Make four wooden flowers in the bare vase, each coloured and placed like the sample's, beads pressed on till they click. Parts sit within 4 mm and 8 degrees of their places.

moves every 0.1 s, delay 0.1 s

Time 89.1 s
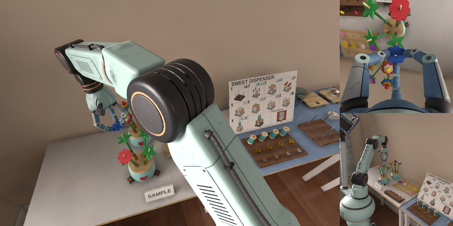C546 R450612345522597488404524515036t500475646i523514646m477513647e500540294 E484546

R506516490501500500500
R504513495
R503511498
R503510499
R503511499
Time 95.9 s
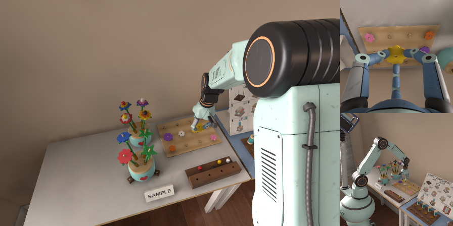C546 R533645369493600506403492524036t500475646i523513646m476513646e543528301 E484546

R470471470501498504500
R469472470501497504500
R469472470502497504500
R469472470502498504500
R468472470501498504500
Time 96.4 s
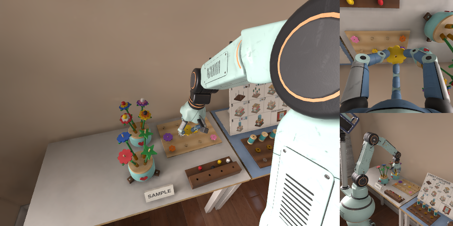C546 R515628351485598510403484519036t500475646i523513646m476513646e541515277 E484546

R467473470501497504500
R467474470502497503500
R467474470501498503500
R466474470501498503500
R465477470501498503500
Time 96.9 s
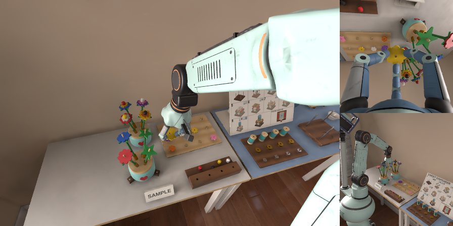C546 R498615336480597513403479515036t500475646i523513646m476513646e543510263 E484546

R465481472501499503500
R472493480
R481505490500499501500
R490507497
hold
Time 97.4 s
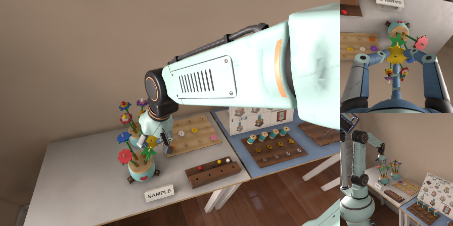C546 R484611326478596514404476513036t500475646i523513646m476513646e545509257 E484546

hold
hold
R499510496499500501500
R498520493
R497519495
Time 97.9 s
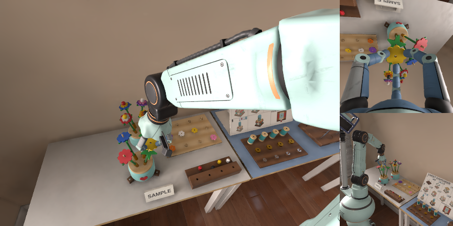C546 R483614325477596513404475513036t500475646i523513646m476513646e545509257 E484546

R497514499
R498511501
R498511501
R497511502
R497512502
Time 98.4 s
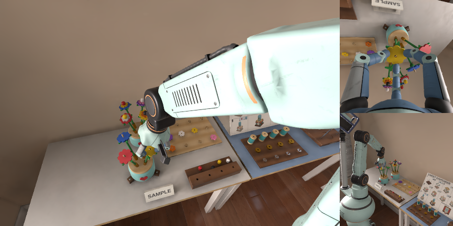C546 R482621324476596513404475513036t500475646i523513646m476513646e542510261 E484546

R498508501
hold
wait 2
R500500500m514493494
Rt500504498i493496497m508496497
Rt500493500i504502499m497502499
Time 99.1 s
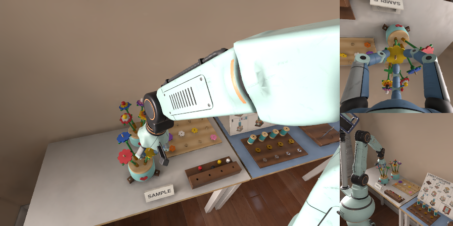C546 R481624325476596513404475513036t500475646i523513646m476513646e540510263 E484546

R501497500t500485500i512507500m489507500
R504487500t500484501i514508501m487508501
R508477503t500489501i511506501
R514475519499500498500t500496500i505503500m495503500
R519480536498500497500i501501500
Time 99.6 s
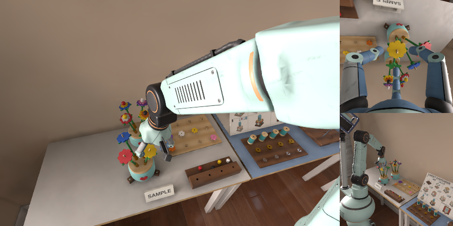C546 R484617326477596513404475513065t500459647i535520647m465520647e542510260 E484546

R521493547498500496500
R520505550498500495500
R516517547498500495500
R513527544498501495500
R510536541498501495500
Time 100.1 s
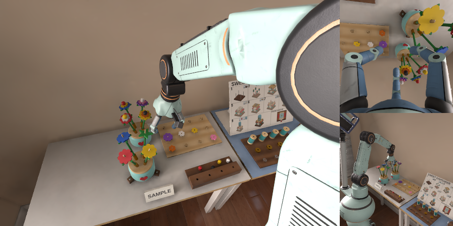C546 R495618350484598508402483514066t500459646i536521646m464520646e537514274 E484546

R507541537498500495500
R504545532499500494500
R502547528499501494500
R501550525499501495500
R500552522499500496500
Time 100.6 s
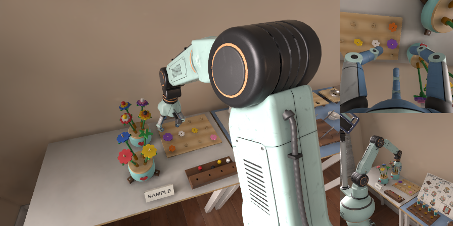C546 R498641369494600503401494515066t500459646i536521646m464520646e529528298 E484546

R498553519499500496500
R497551516499500497500
R497544511500500498500
R498533506
R499518502
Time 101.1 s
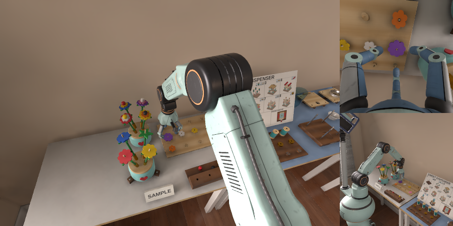C546 R498667377500600500401500515066t500459646i536521646m464520646e523547314 E484546

R500506500500500500500
R500500500
hold
R500501500t500505500i495497500m505497500
R500506498t500511500i490494500m510494500
R500512497t500511500i490494500m510494500
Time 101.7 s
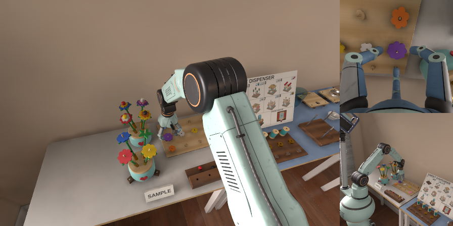C546 R498670377500600501401500515062t500461646i534520647m466519646e522550317 E484546

R499512497t500511500i490494500m510494500
R500508498t500501500i498499500m502499500
R500504499t500505499i494496498m506497498
Rt500504500i499500500m504498500
Rt500504500i501500500m499500500
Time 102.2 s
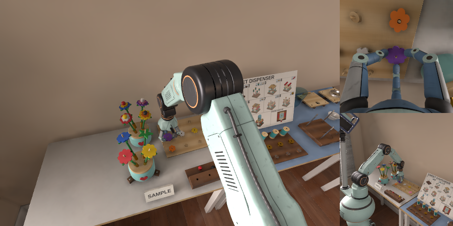C546 R498675376500600501401500515041t500471646i524514646m475514646e521552318 E484546

Rt500503501i502501501
Rt500501499i497499499m503498499
Rt500505498i491495497m509495497
Rt500509496i486492495m515492495
Rt500510496i486492494m515492494
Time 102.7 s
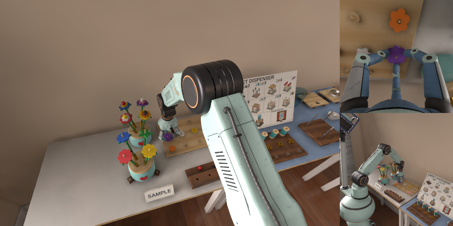C546 R497675376500600501401500515037t500475646i523513646m476514646e521552318 E484546

hold
R500500500
R501491499
R501480497500501500500t500508497i488494495m512493495
R502466491499501501500t500507498i490495496m510494496
R502455486497502502500
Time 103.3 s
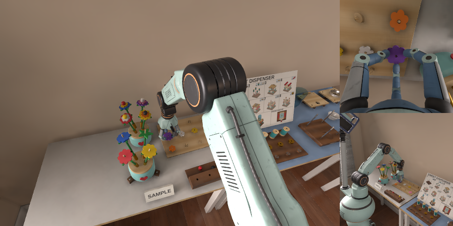C546 R498670376500600501401500516036t500475646i523513646m476513646e522549316 E484546

R500450484496503502500i490494496m511494496
R498449484495503502500t500508497i488494495m513493495
R495449484494503503500t500510496i487493494m514493494
R493449484493503503500i486492494m514492494
R490450484492503503500
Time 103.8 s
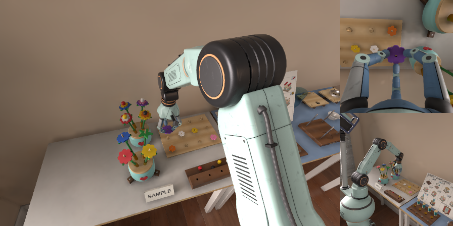C546 R497644367495600494402496521036t500474646i523513646m477513646e527534304 E484546

R486450484493504503500
R482451485493504503500
R478453484493503503500
R472458484494502502500
R468467485495502502500
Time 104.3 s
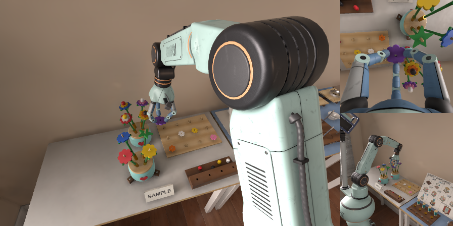C546 R489618358489598483404494528036t500474646i522514646m477512646e528526294 E484546

R473489487496502502500
R482507490
R492510495t500509496i489493495m511494495
Rt500507497i491494496m509496496
R500501500
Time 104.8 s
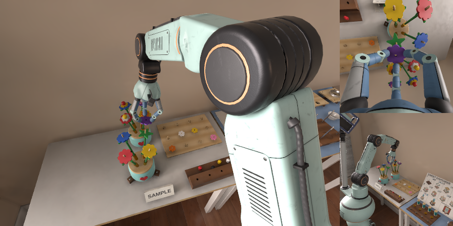C546 R477612352486597478405493530036t500474646i522514646m477512646e525526293 E484546

hold
R499501499
R499508494500497500500
R498515489501495500500
R498516490501495500500
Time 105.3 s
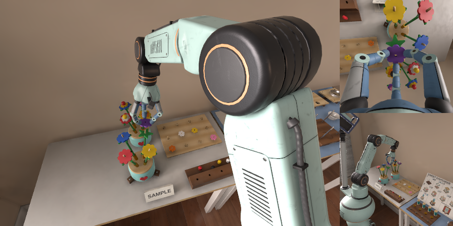C546 R476615350487597478404493527036t500474646i523514646m477512646e525526293 E484546

R498513494
R499511497500499500500
R499510498
R498511497
R498512497
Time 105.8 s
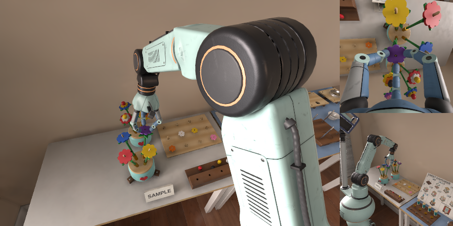C546 R476621348488597478403493524036t500474646i523514646m477512646e524526292 E484546

R499508498
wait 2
R500500500t500507498i491494497
Rt500502499i497497499m503499499
Rt500496500i503501500m497502500
R501498501t500494500i505502500m495504500
